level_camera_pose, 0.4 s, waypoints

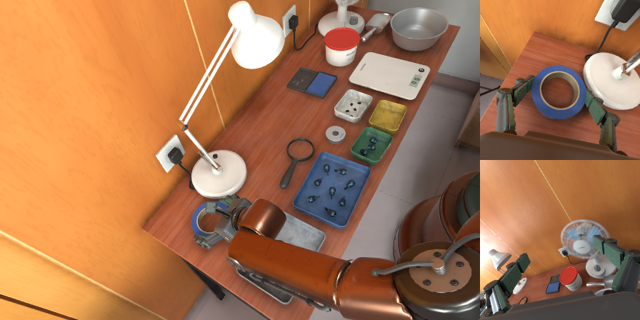R 484 480 1052, -94 7 33, 34 31 89, 138. L -212 816 391, -59 71 38, 54 0 84, 112. Camera 837, -13 81 58, 99 16 0
R621620513406507533534531589138 L447704348441571538554500584112

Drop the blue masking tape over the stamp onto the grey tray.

L454683344440571537553500585101
